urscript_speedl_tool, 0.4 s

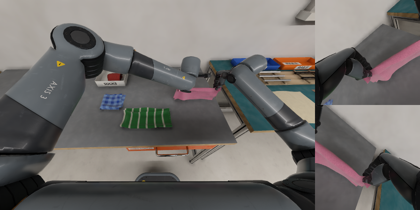R 355 431 478, 0 100 -2, -1 2 100, 0, tips 16 36 125, 24 50 125, 6 50 125, -13 47 121. L 146 432 479, 0 100 0, 1 0 -100, 0, tips 16 -39 125, 24 -53 126, 6 -55 126, -13 -47 121. Base. Head 0 52. Camera 1361, 0 79 62, 100 0 0

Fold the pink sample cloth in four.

speedl(in_tool([0.000, -0.044, -0.054, -0.05, 0.00, 0.00]), a=5) # right
rq_move(255) # right
set_thumb([0.000, 0.000, 0.000]) # right
set_index([0.000, 0.000, 0.000]) # right
set_middle([0.000, 0.000, 0.000]) # right
set_ring([0.000, 0.000, 0.000]) # right
speedl(in_tool([0.000, 0.046, -0.054, 0.03, 0.00, 0.00]), a=5) # left
rq_move(255) # left
set_thumb([0.000, 0.000, 0.000]) # left
set_index([0.000, 0.000, 0.000]) # left
set_middle([0.000, 0.000, 0.000]) # left
set_ring([0.000, 0.000, 0.000]) # left
set_base([0.000, 0.000, 0.000])
set_head([0.00, 0.00])
